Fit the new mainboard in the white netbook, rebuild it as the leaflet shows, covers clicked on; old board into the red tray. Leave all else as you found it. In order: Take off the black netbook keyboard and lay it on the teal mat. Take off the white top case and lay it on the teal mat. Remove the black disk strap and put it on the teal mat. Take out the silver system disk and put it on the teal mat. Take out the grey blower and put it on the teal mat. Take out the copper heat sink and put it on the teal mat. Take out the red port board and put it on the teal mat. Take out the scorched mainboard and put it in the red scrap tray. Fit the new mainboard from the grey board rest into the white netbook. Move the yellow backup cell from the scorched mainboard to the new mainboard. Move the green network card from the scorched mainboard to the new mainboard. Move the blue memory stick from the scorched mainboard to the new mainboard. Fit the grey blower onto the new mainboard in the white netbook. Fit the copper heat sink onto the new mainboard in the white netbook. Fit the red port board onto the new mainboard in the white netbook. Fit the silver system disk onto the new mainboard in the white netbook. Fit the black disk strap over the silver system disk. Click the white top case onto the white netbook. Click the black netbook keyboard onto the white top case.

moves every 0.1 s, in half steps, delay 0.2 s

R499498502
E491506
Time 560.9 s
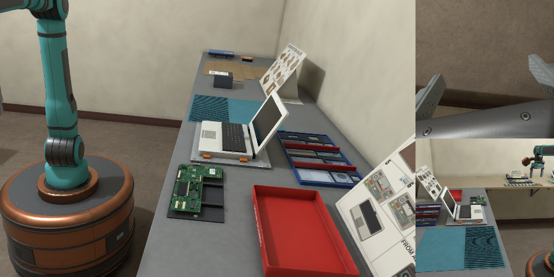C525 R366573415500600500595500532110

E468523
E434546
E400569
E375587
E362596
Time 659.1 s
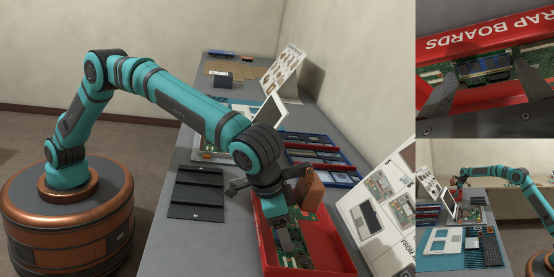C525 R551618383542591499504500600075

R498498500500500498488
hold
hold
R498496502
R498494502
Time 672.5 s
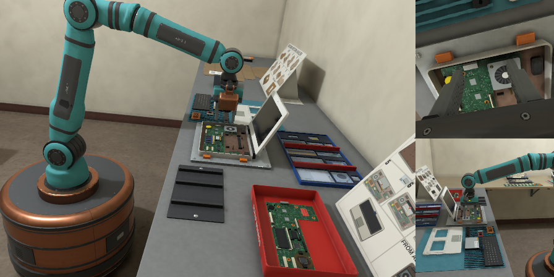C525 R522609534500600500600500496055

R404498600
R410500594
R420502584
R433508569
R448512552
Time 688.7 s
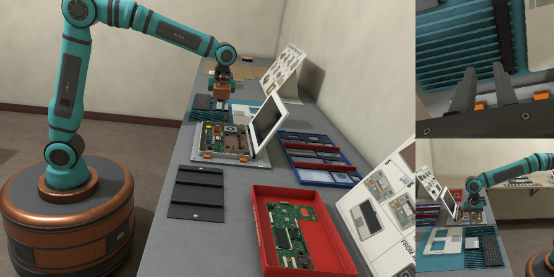C525 R520608563500600499600500496023

R515500634502502500500
R512502618
R510508594
R507512570
R504510542
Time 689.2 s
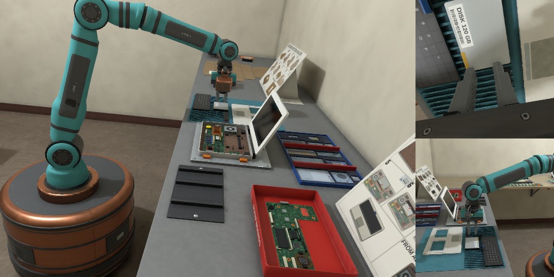C525 R523609590500600500600500496023

R501504522
hold
hold
hold
hold
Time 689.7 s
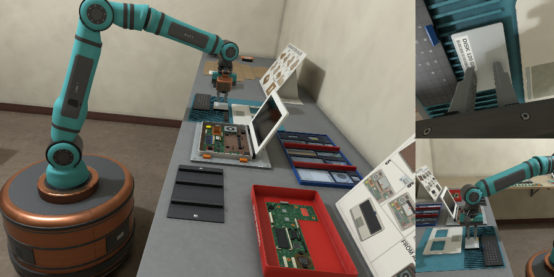C525 R524611597500600500600500496023

R498500500500500500540
R498502500500500500540
R498504500500500500540
R498506502500500500527
R498512502
R498518502
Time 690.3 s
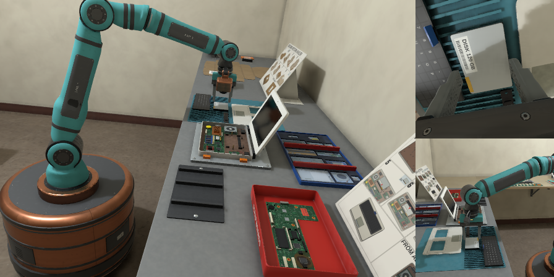C525 R524611597500600500600500496073

R498522500
R496524500
R496522500
R498516502
R498508502
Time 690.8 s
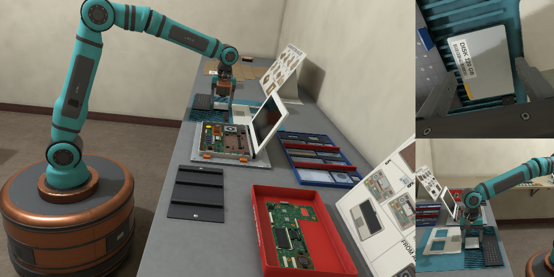C525 R524616597500600500600500496077

hold
R498500500
hold
hold
R498498502500500500486
hold
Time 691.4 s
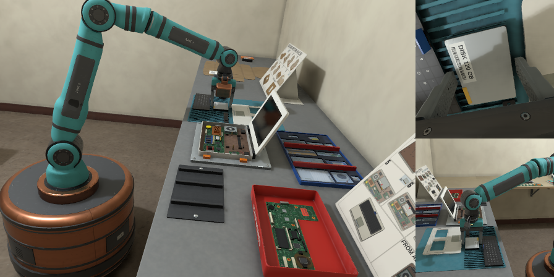C525 R525618597500600500600500496077

hold
hold
R498488500
R498470498
R499454482
R500446458
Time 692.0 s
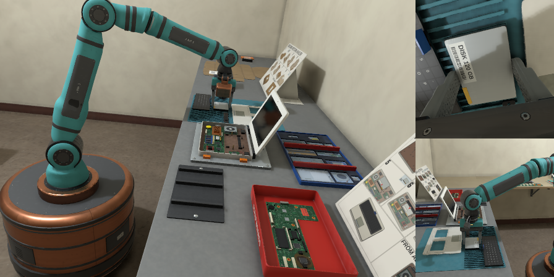C525 R525617598500600500600500496069

R503452426
R505464396
R507478376
R506488364
R506494360
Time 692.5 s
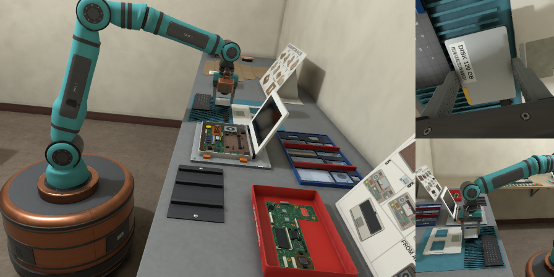C525 R525609585500600501600500496069

R506496360
R508496360
R508496358
R508496358
R508498358
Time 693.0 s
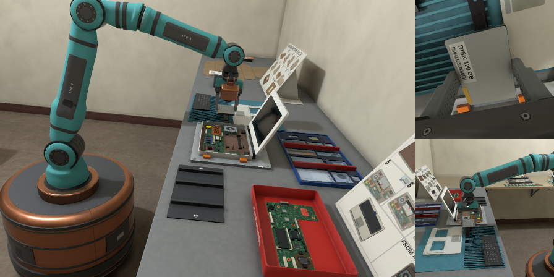C525 R527608557500600501600500496069

R508498358
R508498358
R506496360
R506496364
R507498376
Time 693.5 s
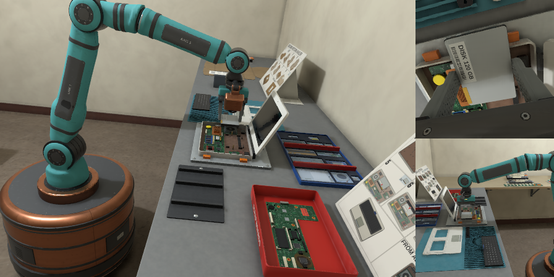C525 R529608528500600501600500496069

R505504392
R504508416
R501514442
R501514466
R499510486
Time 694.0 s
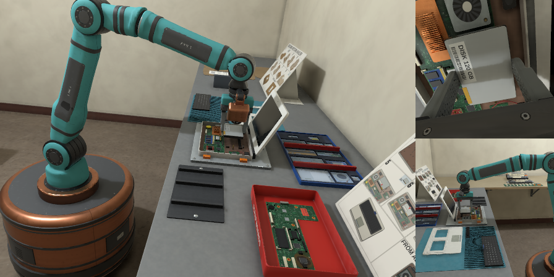C525 R531609505500600501600500496069

hold
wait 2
R498504500
R498512500
R498518500
R498518500
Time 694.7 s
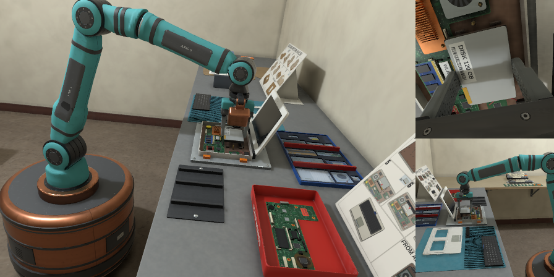C525 R531611502500600500600500496069

R498514500
R498510500
hold
hold
hold
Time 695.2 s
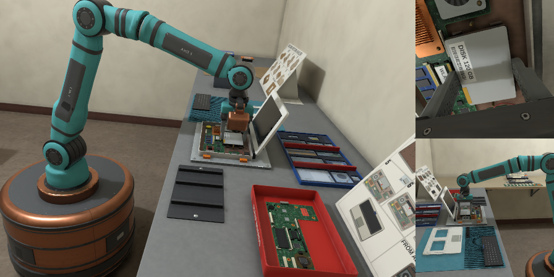C525 R531615501500600500600500496069

hold
hold
R498500502500500498510
R498500502500500498509
hold
hold
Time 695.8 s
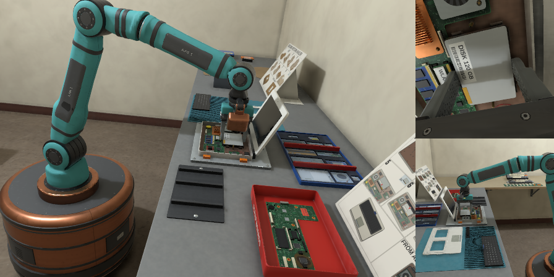C525 R531616501500600500600500496072

R498498500
R496484500
R496468502
R497458524
R496458554
R496470590
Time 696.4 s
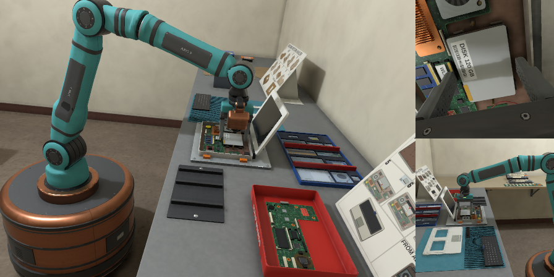C525 R531613502500600500600500496078

R495480618
R494488634
R492494642500500500500
R492496644
R492498644
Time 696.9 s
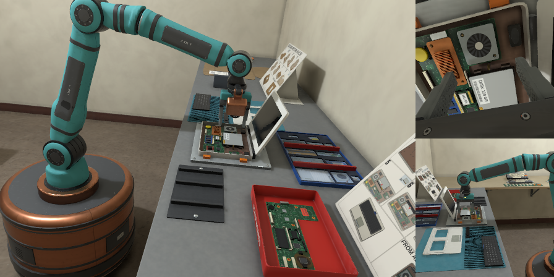C525 R530608521500600500600500496078

R494498642
R492498640
R494500628
R493504614
R494510590
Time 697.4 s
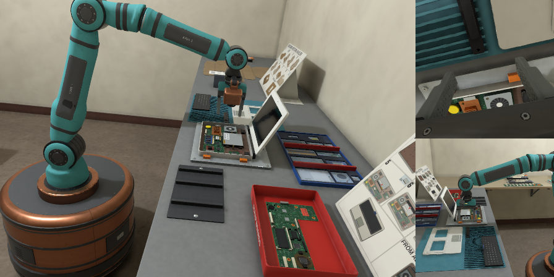C525 R529609550500600500600500496078

R495516566
R496514540
R499508520
hold
R498498504
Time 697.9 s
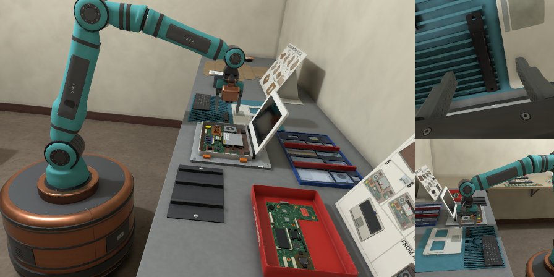C525 R529611565500600500600500496078

hold
hold
R498500502500500500460
R498506500500500500460
R498512500500500500460
R498518500500500500474
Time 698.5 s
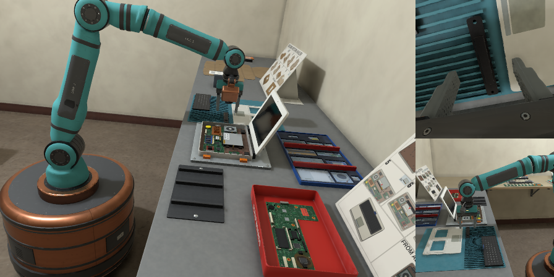C525 R529612566500600500600500496059

R498524502
R496526502
R496524502
R498518500
hold
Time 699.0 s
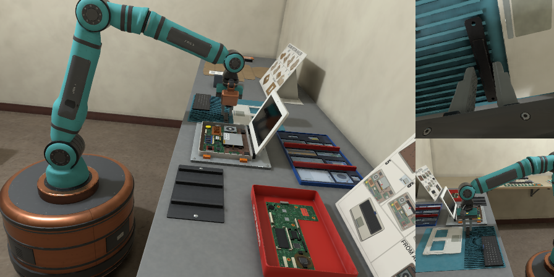C525 R529616566500600500600500496023

hold
hold
R498498502
hold
hold
R498498502500500500486
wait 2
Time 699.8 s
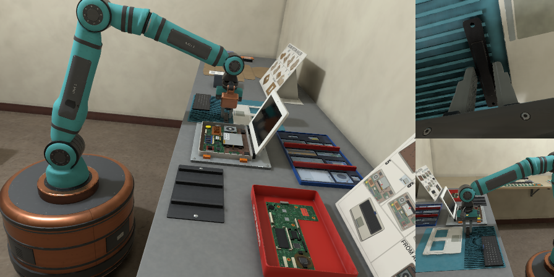C525 R529619566500600500600500496023

hold
R496486500
R496468498
R497448484
R498436460
R501440428
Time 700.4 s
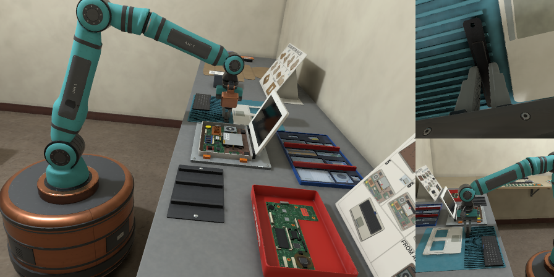C525 R529617566500600500600500496013

R501454396
R502470372
R502484358
R504492352
R503496350
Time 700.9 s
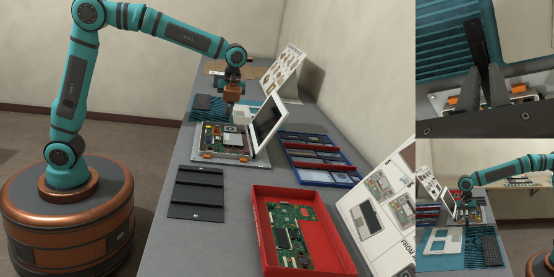C525 R529607551500600501600500496013

R502498352
R502498354
R500500366
R501502380
R500508408
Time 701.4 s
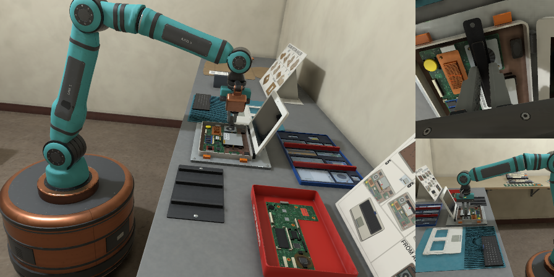C525 R530607521500600501600500496013

R499514436
R498516464
R499512484
hold
R498500498
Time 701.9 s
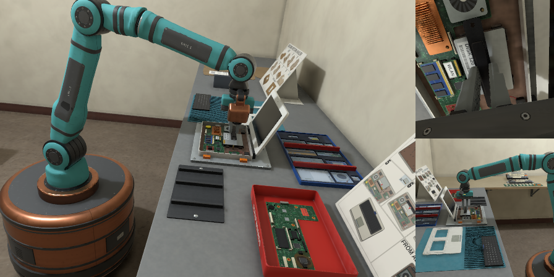C525 R531609503500600501600500496013

hold
hold
R498504502
R498512502
R498516502
R498516500
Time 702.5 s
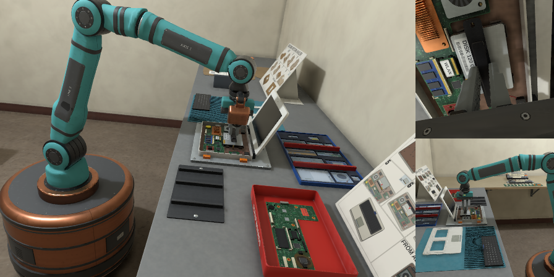C525 R531610502500600500600500496013

R498514500
R498510500
R498506502
hold
hold
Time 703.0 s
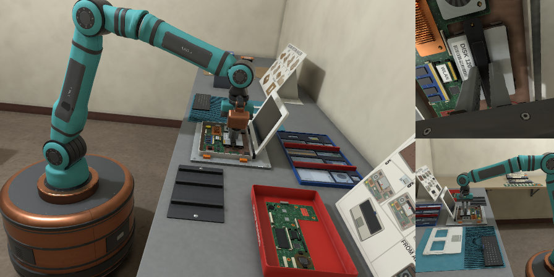C525 R531614502500600500600500496013

hold
R498498500500500500510
hold
hold
hold
R498494502
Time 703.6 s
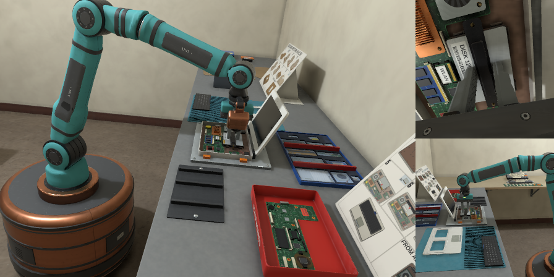C525 R531614502500600500600500496023

R498480504498498498500
R499466512498494498500
R498462536496482496500
R500468564494468494500
R501480586490460492500
R502488598488454490500
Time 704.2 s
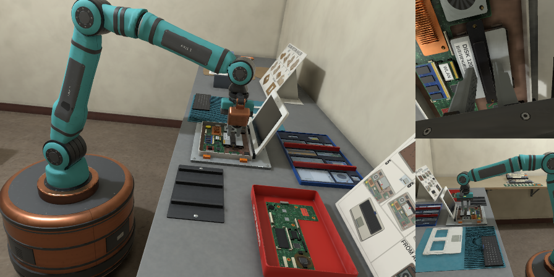C525 R531611503501600499600499499023

R500492602489454489500
R501496604490452488500
R500496603490452489500
R502496603489452488500
R503496604489452489500
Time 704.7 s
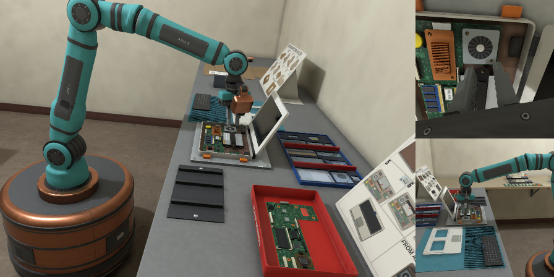C525 R532608522508599493595494529023

R502496605489452490500
R502496607490454490500
R503496605490454489500
R505498604490454490500
R511496604491452489500
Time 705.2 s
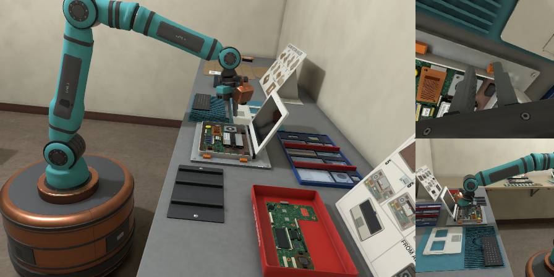C525 R533608543518598490580492560023

R522496603490452490500
R535496597491452490500
R552496588490452490500
R568496577491452489500
R582498564490452490500
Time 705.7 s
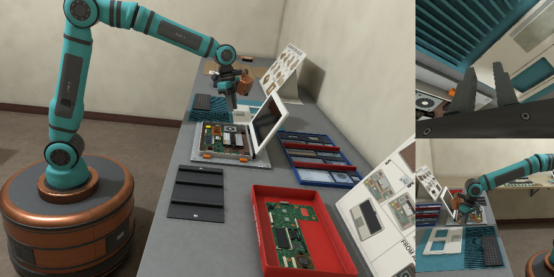C525 R536608564528596490555493583023

R589498553490454489500
R591502546489454489500
R588506539490456488500
R572516532491462490500
R551522523495470493500
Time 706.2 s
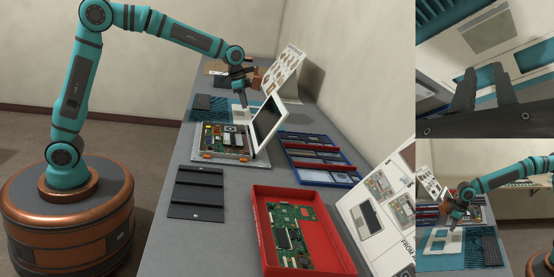C525 R552608576537593494524497597023

R528516513497482494500
hold
hold
hold
R498498502
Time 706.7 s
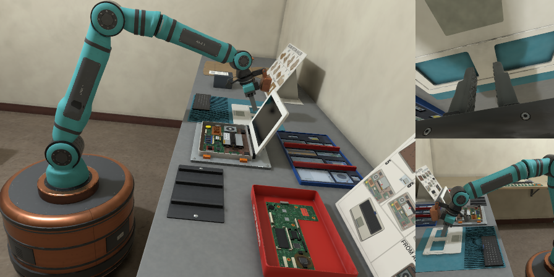C525 R563612581542591498505500600023

hold
R498506502500500500524
R498522500
R498534500
R498538500
R498528502
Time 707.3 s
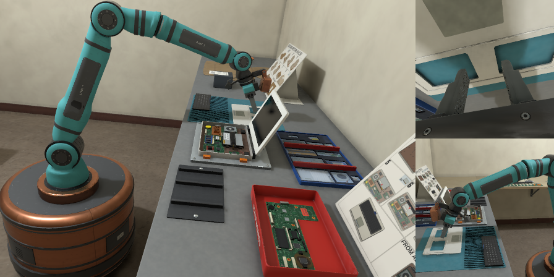C525 R563613581542591498505500600047

hold
hold
hold
R498498500
hold
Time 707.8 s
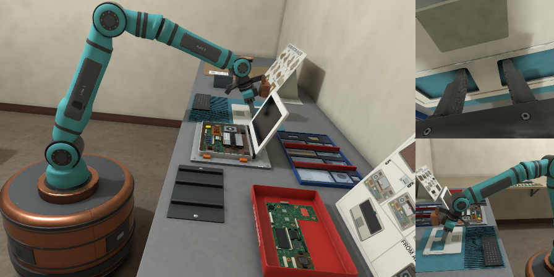C525 R563619581542591498505500600047

R498498500500500500460
R498498500500500500460
R498496500500500500460
R498496502500500500490
R498494502500500500490
R496480502500500500490
R494460500
R478440497
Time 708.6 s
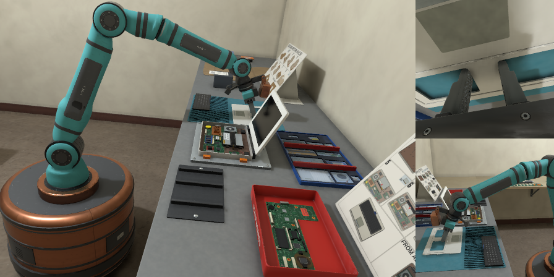C525 R563619581542591498505500600035

R458430492
R425436485
R399452478
R379470471
R370484462
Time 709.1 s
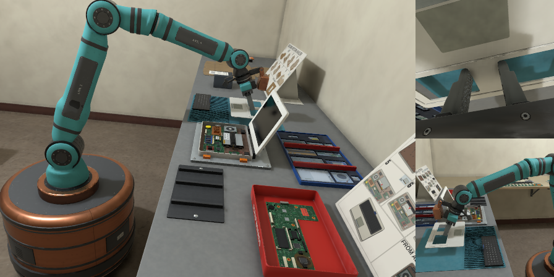C525 R558609580542591498505500600035

R379492441
R396496418
R425498395
R453498378
R474498367498500500500
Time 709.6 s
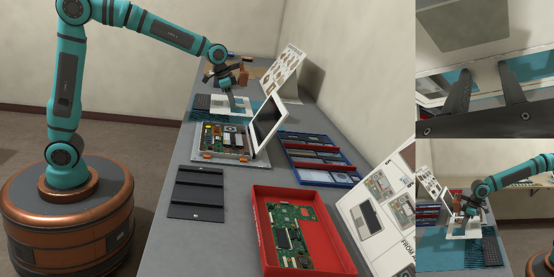C525 R534606570543590499504500600035

R486496362
R490496360
R492496360
R492496360
R494496362
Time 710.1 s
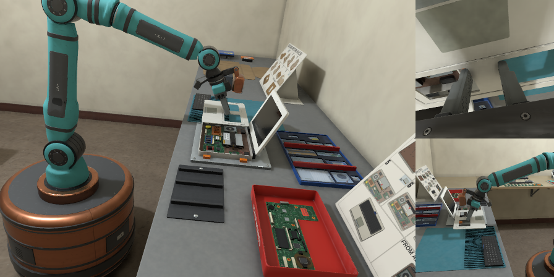C525 R528606544542591499504500600035

R495496366
R495498372
R493500384
R494506404
R495514434
